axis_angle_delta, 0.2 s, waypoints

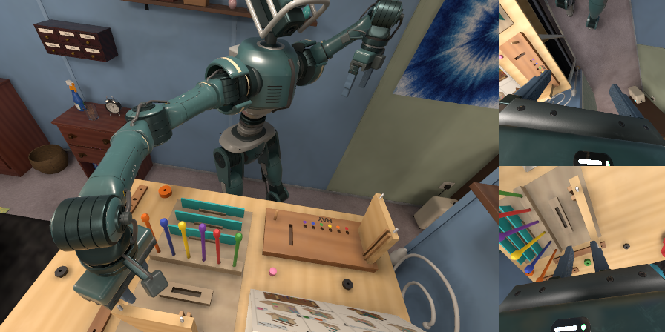R 381 -702 256, 1 0 -100, 49 -87 1, 32. L 340 90 416, 0 0 -100, 0 100 0, 110. Base. Camera 605 -684 719, -48 54 -69, 69 72 9

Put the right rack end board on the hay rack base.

right position: 0.1 0.1 0.0; gripper: 3.2
left position: 0.1 0.1 0.0; rotation: 0.27 0.96 0.06 0.1
base: -2.1 -2.5 4.1
